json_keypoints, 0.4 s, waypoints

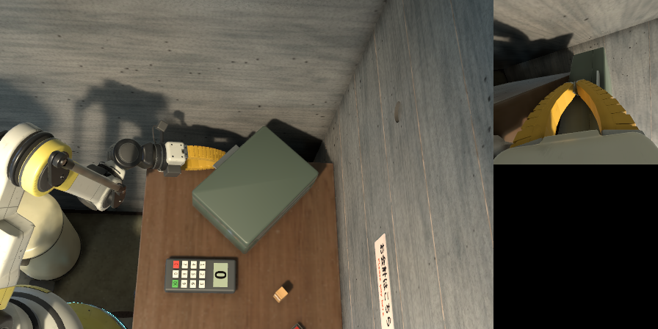R 477 -490 38, 14 -92 -38, -2 -38 92, 3. Camera -125 -438 1361, 41 -8 -91, -2 -100 8
{"arm": {"points": [459.7, -380.0, 83.3, 476.9, -485.5, 27.6, 476.4, -494.3, 48.8]}}

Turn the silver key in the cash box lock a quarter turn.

{"arm": {"points": [458.8, -381.2, 83.0, 476.3, -483.8, 20.8, 474.9, -497.8, 53.6]}}
